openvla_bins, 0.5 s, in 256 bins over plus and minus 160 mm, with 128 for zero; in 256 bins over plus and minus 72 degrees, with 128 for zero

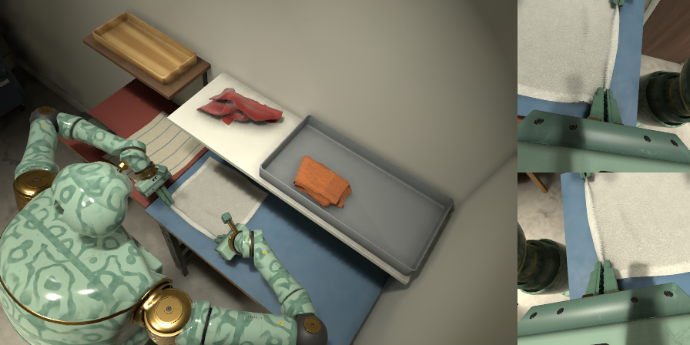R -128 219 1232, -53 10 84, 61 -65 46, 4. L -307 100 1296, 43 77 47, -62 64 -46, 3. Base. Camera 1960, 5 -54 -84

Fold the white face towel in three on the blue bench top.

140 106 118 123 126 130 0 141 107 118 125 124 130 0 128 128 128
